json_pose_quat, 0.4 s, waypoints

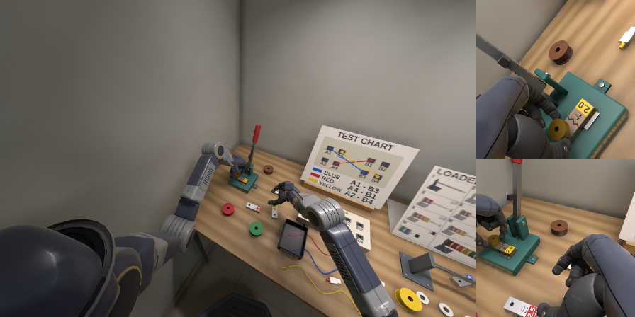R 494 -3 127, 5 60 -80, 100 -9 0, 26, tips 15 18 124, 15 75 126, 6 43 74, -10 40 66, -22 39 59. L 614 176 65, 0 1 -100, -83 56 1, 14, tips 15 -26 124, 15 -68 126, 6 -44 74, -10 -40 65, -21 -39 59. Base. Camera 113 24 665, 70 21 -68, 29 -96 0
{"right": {"position": [0.494, -0.003, 0.127], "rotation": [0.216, -0.700, -0.639, -0.235], "gripper": 0.026, "thumb": [0.015, 0.018, 0.124], "index": [0.015, 0.075, 0.126], "middle": [0.006, 0.043, 0.074], "ring": [-0.010, 0.040, 0.066], "little": [-0.022, 0.039, 0.059]}, "left": {"position": [0.614, 0.176, 0.065], "rotation": [0.002, -0.469, 0.883, 0.007], "gripper": 0.014, "thumb": [0.015, -0.026, 0.124], "index": [0.015, -0.068, 0.126], "middle": [0.006, -0.044, 0.074], "ring": [-0.010, -0.040, 0.065], "little": [-0.021, -0.039, 0.059]}, "base": [0.000, 0.000, 0.000]}

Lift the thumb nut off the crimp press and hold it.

{"right": {"middle": [0.006, 0.044, 0.074], "ring": [-0.009, 0.040, 0.066], "little": [-0.021, 0.039, 0.059]}, "left": {"position": [0.614, 0.176, 0.067], "rotation": [-0.001, -0.350, 0.937, 0.001], "gripper": 0.000, "thumb": [0.016, -0.041, 0.120], "index": [0.017, -0.053, 0.122], "middle": [0.006, -0.044, 0.071], "ring": [-0.010, -0.040, 0.063], "little": [-0.021, -0.039, 0.057]}}
